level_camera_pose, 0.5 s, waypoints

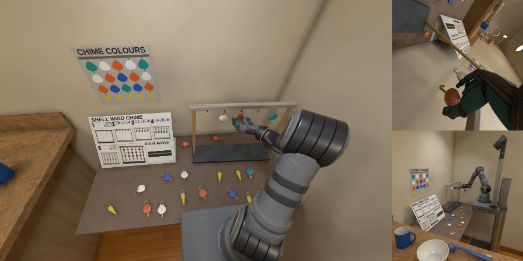R 206 510 520, -6 14 99, -100 0 -6, 33, tips 13 8 105, 13 71 106, 5 36 62. Base. Head -7 49. Camera 818, 0 75 66, 100 0 0
R552627380494514599400500494033t500500500i500500500m500500500 B500500500 E500500

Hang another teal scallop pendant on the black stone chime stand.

R565645344493563577400500490033m500500501
